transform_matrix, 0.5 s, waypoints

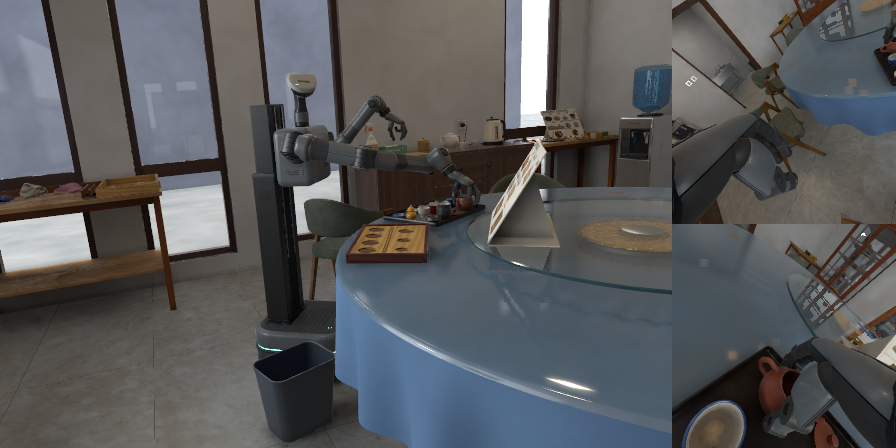R 742 24 799, 0 0 -100, 97 -23 0, 67, tips 17 5 124, 27 87 125, 6 90 125, -13 40 66. L 375 554 1046, -1 0 -100, -99 -11 1, 22, tips 17 -28 123, 25 -66 125, 6 -66 124, -13 -40 67. Base. Camera 820 -2041 1212, -29 93 -23, 96 29 -7
right matrix: 0.228 0.974 -0.001 0.742 0.974 -0.228 0.003 0.024 0.002 -0.001 -1.000 0.799; gripper: 0.067; thumb: 0.017 0.005 0.124; index: 0.027 0.087 0.125; middle: 0.006 0.090 0.125; ring: -0.013 0.040 0.066
left matrix: 0.113 -0.994 -0.006 0.375 -0.994 -0.113 -0.001 0.554 0.000 0.006 -1.000 1.046; gripper: 0.022; thumb: 0.017 -0.028 0.123; index: 0.025 -0.066 0.125; middle: 0.006 -0.066 0.124; ring: -0.013 -0.040 0.067
base: 0.000 0.000 0.000

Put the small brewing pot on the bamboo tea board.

right matrix: 0.228 0.974 0.000 0.741 0.974 -0.228 0.002 0.022 0.002 -0.001 -1.000 0.815; gripper: 0.050; thumb: 0.017 0.019 0.123; index: 0.027 0.080 0.125; middle: 0.006 0.082 0.124; ring: -0.013 0.040 0.061
left middle: 0.006 -0.067 0.124
